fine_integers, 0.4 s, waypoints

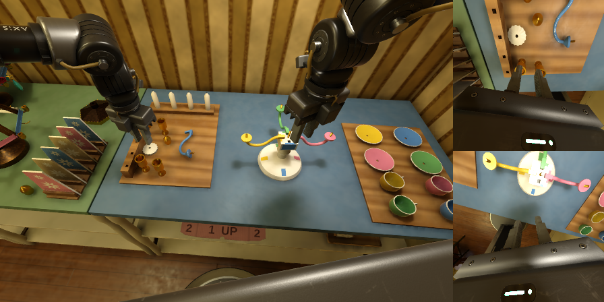R 411 -235 1011, 0 0 -100, 29 -96 0, 28. L 558 169 899, -1 0 -100, -47 -88 0, 26. Base. Camera 123 -12 1378, 59 -9 -80, -16 -99 0
41129,-23468,101115,31069,4618,-2,2780,55847,16876,89894,30485,-7557,-85,2611,0,0,0

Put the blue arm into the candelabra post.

41101,-23481,101125,31076,4619,-8,2780,60056,9560,86061,31395,-341,40,2611,-5,0,-1
